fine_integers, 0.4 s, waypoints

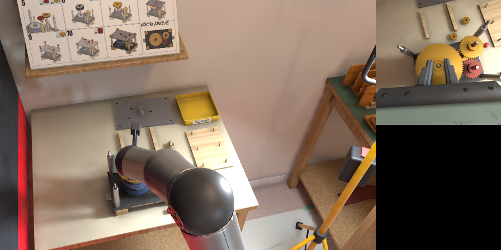R 584 -47 150, 50 -29 -82, -50 -86 0, 21. Base. Camera -40 268 1100, 52 -41 -74, -56 -82 6
58395,-4688,14972,27594,-7447,8682,2139,0,0,0

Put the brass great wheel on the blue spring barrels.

58314,-4678,14172,27583,-7441,8712,10,-4,-6,-4
